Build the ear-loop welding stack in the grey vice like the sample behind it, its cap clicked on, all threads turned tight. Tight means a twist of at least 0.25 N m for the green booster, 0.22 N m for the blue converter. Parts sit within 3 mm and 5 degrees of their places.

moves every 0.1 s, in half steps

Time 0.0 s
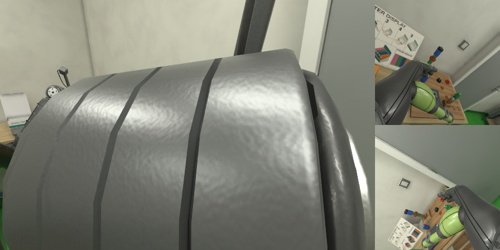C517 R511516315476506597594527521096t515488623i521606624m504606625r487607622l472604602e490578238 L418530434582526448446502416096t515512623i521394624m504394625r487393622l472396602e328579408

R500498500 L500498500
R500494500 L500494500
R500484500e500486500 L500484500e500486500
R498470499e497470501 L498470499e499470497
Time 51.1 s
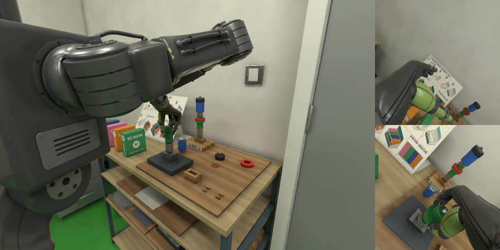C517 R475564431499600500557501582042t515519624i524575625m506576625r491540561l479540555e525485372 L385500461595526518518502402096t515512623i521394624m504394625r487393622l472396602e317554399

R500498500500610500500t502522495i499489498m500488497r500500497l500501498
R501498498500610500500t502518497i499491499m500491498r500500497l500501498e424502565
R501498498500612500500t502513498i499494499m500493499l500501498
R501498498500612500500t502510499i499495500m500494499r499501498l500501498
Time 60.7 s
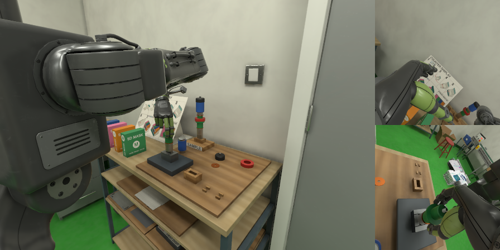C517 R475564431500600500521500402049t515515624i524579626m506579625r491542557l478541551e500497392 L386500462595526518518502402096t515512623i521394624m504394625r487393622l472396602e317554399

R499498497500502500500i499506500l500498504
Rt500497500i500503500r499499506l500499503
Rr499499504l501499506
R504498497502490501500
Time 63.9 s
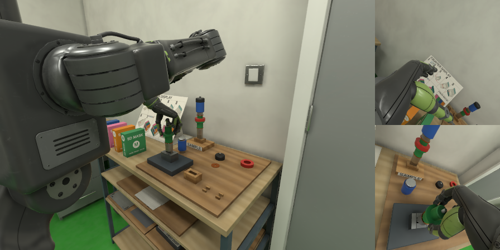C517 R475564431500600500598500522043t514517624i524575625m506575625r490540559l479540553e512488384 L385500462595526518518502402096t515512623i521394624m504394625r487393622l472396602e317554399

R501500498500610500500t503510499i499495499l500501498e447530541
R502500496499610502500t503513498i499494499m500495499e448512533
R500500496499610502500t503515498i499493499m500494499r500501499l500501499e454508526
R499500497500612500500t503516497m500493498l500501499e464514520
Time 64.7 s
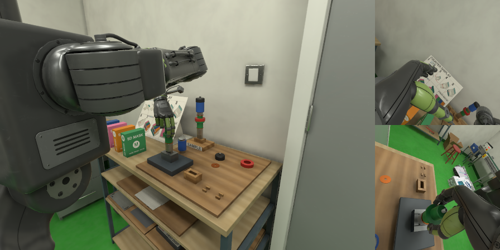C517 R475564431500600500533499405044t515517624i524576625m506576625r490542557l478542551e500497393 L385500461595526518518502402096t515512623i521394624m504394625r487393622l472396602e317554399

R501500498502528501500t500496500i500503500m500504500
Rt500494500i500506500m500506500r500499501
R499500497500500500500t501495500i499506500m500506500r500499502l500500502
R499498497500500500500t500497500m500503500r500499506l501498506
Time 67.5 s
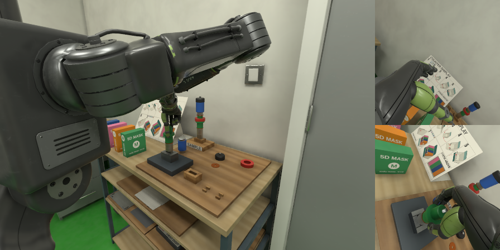C517 R476564431500600499510501599042t515519624i524575625m506576625r491540563l479539557e532484363 L386500461595526518518502402096t515512623i521394624m504394625r487393622l472396602e317554399

R500498500502606501500t502527493i498485497m500485496r500500497l500500498e448504570
R500498500502610501500t502523495i499487498m500488497l500500498
R500498500500610500500t501519496i499490498m500490498r500500497l501501498
R500498500500610500500t502515497i499492498m500492498r500500497l501501498e423504571
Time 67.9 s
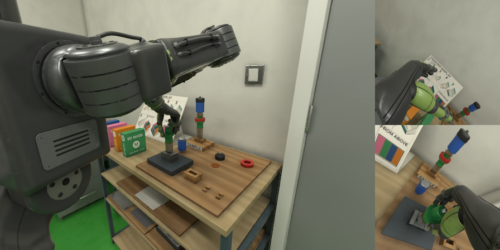C517 R475564431499600500573500569042t514518624i524575625m506576625r491540560l479540555e519486378 L385500461595526518518502402096t515512623i521394624m504394625r487393622l472396602e317554399

R501498498500610500500t502511498i499494499m500494499l500501498
R501498498500610500500t502509499i499496500m500495499r499501498l500500498
R501500498500610500500i499495500r499501498l500501498
R500500496499610502500t503514498i499493499m500493498e445514535
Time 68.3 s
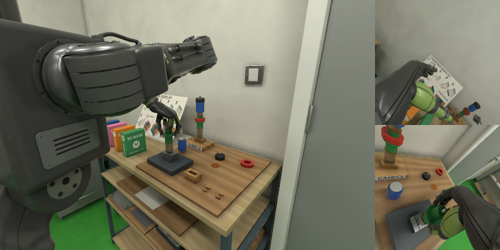C517 R476564431500600501600500493044t514517624i524575626m506576625r490541558l479541552e506491388 L385500462595526518518502402096t515512623i521394624m504394625r487393622l472396602e317554399

R500500496499610502500t503516497r500501499l500501499
R501502498499612502500r500502499e466518519
R501502498501610503500t502515498
R500500496502604501500t501511499i499494499m500495499r500501500
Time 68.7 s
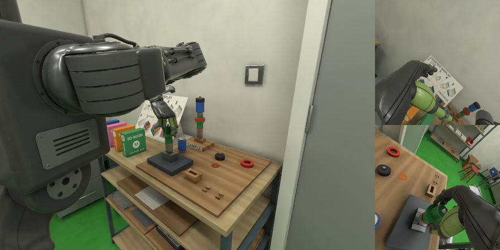C517 R475564431500600500555500416043t515518624i524576625m506576625r490542556l478542551e499494392 L385500462595526518518502402096t515512623i521394624m504394625r487393622l472396602e317554399

R500502496502584501500t500503500i500498500m500498500r500499500e501518503
R501502498499560502500t500499500i500501500m500501500
R501500498499532502500t500497500i500504500m500503500r500499500
R501500498502510501500t500495500i500506500m500505500r500499501l500500501
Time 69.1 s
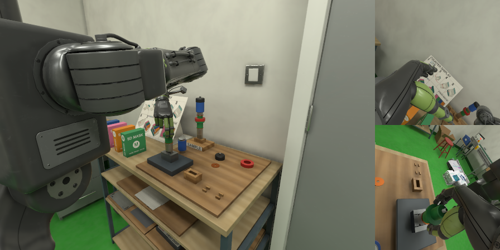C517 R475564431500600499520499402048t515515624i524578626m506578625r490541556l478542551e500497393 L386500462595526518518502402096t515512623i521394624m504394625r487393622l472396602e317554399

Rt500494500i499506500m500506500r500498503l500499501
R502498496t500496500i500503500m500503500r500499506l500498505
Rt500499500r500500504l500499503
R502498496500494500500r500500503
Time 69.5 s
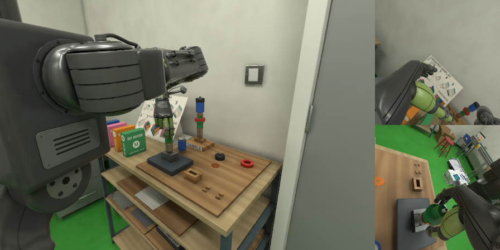C517 R475565431500600500521500402056t515511624i524582626m506582625r490540561l478540555e500497392 L385500461595526518518502402096t515512623i521394624m504394625r487393622l472396602e317554399

R501498498500476500500r500500502l500500502
R500498500500454500500r500500502
R500498500500426500500r500500502
R499496497500406500500r500500502l501500502
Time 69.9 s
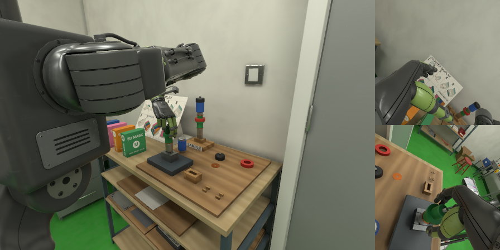C517 R475565431500600500560500420056t515511624i524582626m506582625r490540564l478540557e499495393 L385500462595526518518502402096t515512623i521394624m504394625r487393622l472396602e317554399

R499496497500400500500r500500502
R501496498501398498500
R503496499501398498500r500500501l500500501
R501496498500398500500
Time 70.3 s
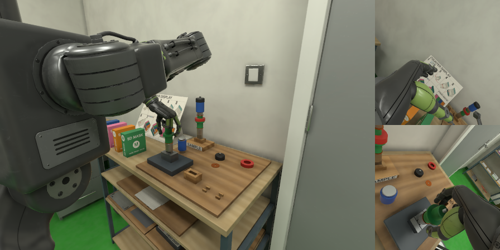C517 R475564431500600500599500484056t515511624i524582626m506582625r490540566l479540559e502488390 L385500461595526518518502402096t515512623i521394624m504394625r487393622l472396602e317554399

R502498496498400499500l500499501
R502498496500400500500e540466464
R499496497500398500500
R500496496501398498500
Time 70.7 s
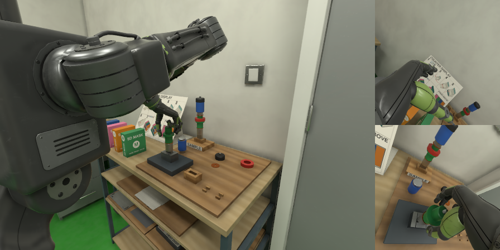C517 R475564431500600500587500549056t515511624i524582626m506582625r490540566l479539559e511481382 L385500461595526518518502402096t515512623i521394624m504394625r487393622l472396602e317554399

R502498496501398498500
R502498496500398500500t500505500i499495500m500495500
R504498497500398500500
R504498497500404500500t500505500i500495500m500495500
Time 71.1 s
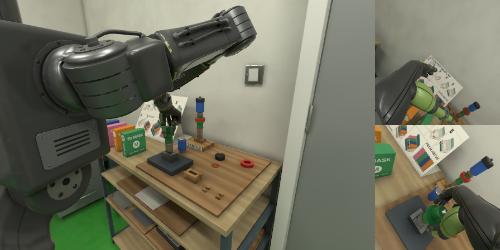C517 R475564431500600499519500598048t515515624i523578626m506578625r490540566l479539559e525480369 L386500461595526518518502402096t515512623i521394624m504394625r487393622l472396602e317554399

R504498497500422500500t500499500i500495500m500496500e540508450
R503496499502450501500t501511499i500494499m500495499r500500499l500500499
R501498498500492500500t502526495i499488498m500489497r500500497l501500498
R500498500500528500500t503539488i498483496m500484495l501500497
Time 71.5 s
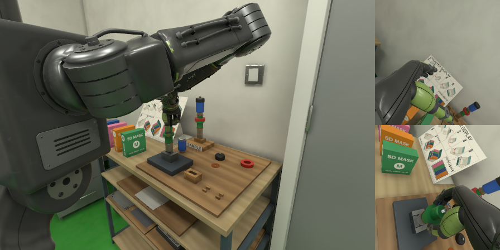C517 R476564431500600500495500600043t515518624i524575625m506576625r490540564l479539558e531480362 L386500461595526518518502402096t515512623i521394624m504394625r487393622l472396602e317554399

R500498500500556500500m500483494r500500497
R500498500502574501500t504538487i498480495m500480494r500500497l501500497
R500498500502582501500r500500497
R500498500502580501500r500500497l500501498
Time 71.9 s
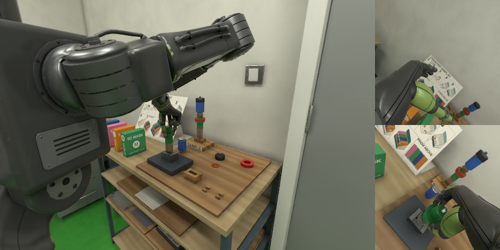C517 R476564431500600500546500589041t513519624i525575625m506576625r491540561l480539555e525483371 L386500461595526518518502402096t515512623i521394624m504394625r487393622l472396602e317554399

R500498500500564500500t505536488r500500497l500500498
R501498498500546500500t506533490i497483496m499482494l500500498
R501498498500524500500t507530492i497484497m499483495r499501498l500501498
Rt507528493i497486497m500484496
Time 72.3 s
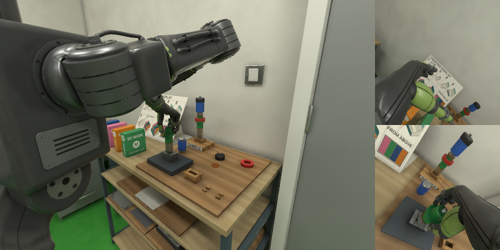C517 R475564431500600500569500573042t513519624i524575625m505576625r490540558l479540552e519484377 L385500462595526518518502402096t515512623i521394624m504394625r487393622l472396602e317554399

Rt507526493m500485496l500501499
Rt507525494i498487497m500486496r500501499l500501499
Rt504518497i499491499m500490498
Rt501505500i500497500m500497500
Rt499499500i500501500m500501500r500499501l500499501
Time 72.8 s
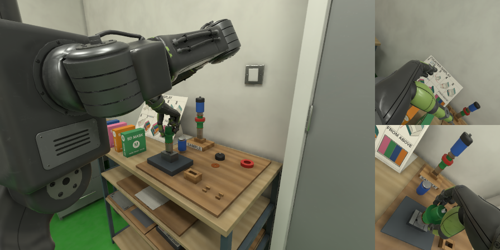C517 R475564431500600500569500573043t514517625i524575626m506576625r490541557l478541551e519484377 L385500461595526518518502402096t515512623i521394624m504394625r487393622l472396602e317554399

Rt500498500i500504500m500504500
Rt500495500i500506500m500506500
Rt502494500i499507500m500507500r500500502l500500503
Rt502497500i499503500m500503500r500501505
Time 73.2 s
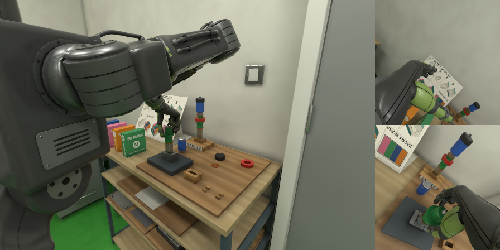C517 R475564431500600500569500572054t513512625i524580626m506582626r490540558l478540553e519484377 L385500462595526518518502402096t515512623i521394624m504394625r487393622l472396602e317554399

Rt502500500m501499500r500500504l500499502
R502500496t501502500i500498500r500499503l501498503
R501502494r500499503l501499503
R502504492r500500502l501499503
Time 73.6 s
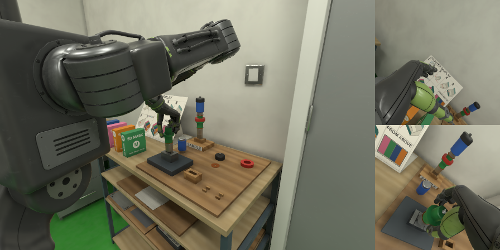C517 R475564431500600500569500572054t515512625i524581626m507581626r490540562l478539556e519484377 L385500461595526518518502402096t515512623i521394624m504394625r487393622l472396602e317554399

Rr500500502
R502500496l500500502
Rt500501500i500498500m500498500r500501502
Rt500510500i500495500m500494500l500501501
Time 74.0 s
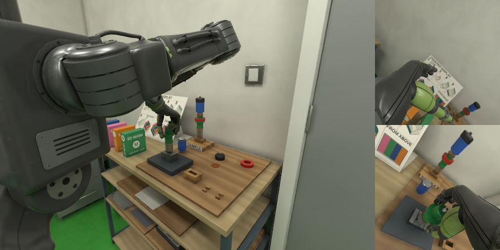C517 R476565430500600500569500572051t515513625i524579626m507580626r490540566l479539559e519484377 L385500461595526518518502402096t515512623i521394624m504394625r487393622l472396602e317554399

Ri500495500
Rt500505500i500494500m500494500
Rt501507498i500495499m500495498r500500499
Rt502522495i499488498m499489496r500500497l500500498
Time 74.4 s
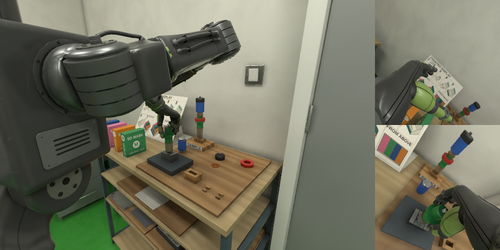C517 R476565430500600500569500572044t515517625i524576626m507576626r490540566l479539560e519484377 L385500462595526518518502402096t515512623i521394624m504394625r487393622l472396602e317554399

Rt503536489i498483496m499483494l501500497
R501496498500514500500t504539487i498482495m499482494r500500497
R500496496500532500500t504539487i498480495m500481494r500500497l501501497
R499496497502542501500r500500497
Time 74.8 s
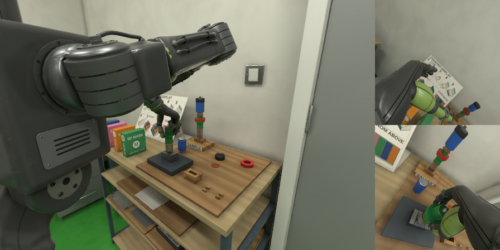C517 R476565430500600500579500561041t513519624i525575625m506576625r490540562l479540556e517485379 L386500462595526518518502402096t515512623i521394624m504394625r487393622l472396602e317554399

R501496498502546501500m500480494r500500497l500500498
R502496496500548500500t507536488i497481496m499481494r500500497l500500498e467504526
R502498496500548500500t508533490i497483496m499482494l500500498
R502498496500546500500t509530492i497485497m499483495r500501497l500501498
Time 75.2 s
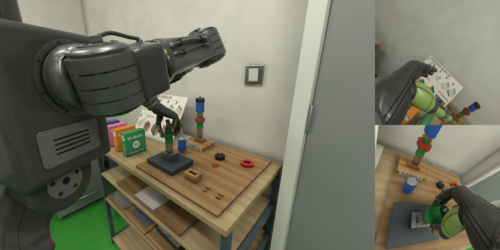C517 R476565431500600500594500534041t510519624i525574625m507576625r491540559l479540554e511486384 L385500462595526518518502402096t515512623i521394624m504394625r487393622l472396602e317554399

R500498496500546500500t510527493i497487497m499485496l500501498
R500498496500536500500t511525494m498486496
Rt512523494i497488497r499501499l500501499
Rt512523495i497488498m498486496l500501499
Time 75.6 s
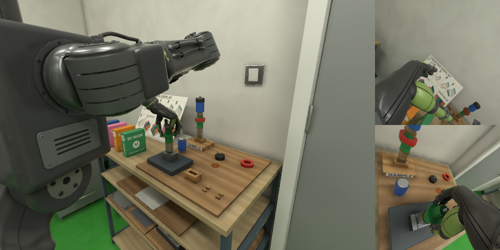C517 R476565431500600500599500512041t510519624i525575625m506577626r490542557l478542551e508488387 L386500462595526518518502402096t515512623i521394624m504394625r487393622l472396602e317554399

Rt513522495m499487496r499501499
Rt512525494i497487497m499486496
Rt506512498i498493499m500493498
Rt499500500i500500499m500501500
Rt500498500i500502500m500502500r500500501
Rt500496500i500504500m500504500
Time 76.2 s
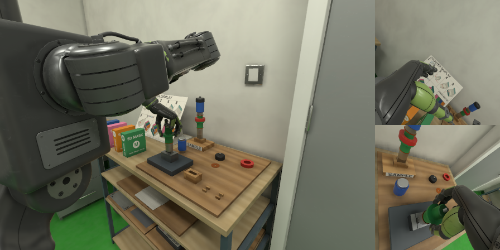C517 R475565431500600500599500511045t510517624i526577625m506578626r490542556l478542551e508488387 L385500462595526518518502402096t515512623i521394624m504394625r487393622l472396602e317554399

Rt502493500i499505500m500505500r500499502l500499501
Rt504495500i498505500m500503500r500499504l501498505
Rt504498500i498502500m500500499l500499503
Ri499499500m500498500r500499507l501499506
